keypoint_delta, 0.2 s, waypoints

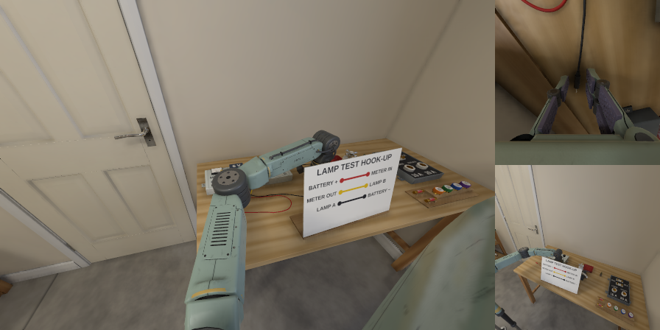R 289 516 505, 8 100 -1, 14 0 99, 30. Base. Head -33 36. Camera 553, 0 59 81, 100 0 0

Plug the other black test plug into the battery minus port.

R496517502498500499506500497 B500500500
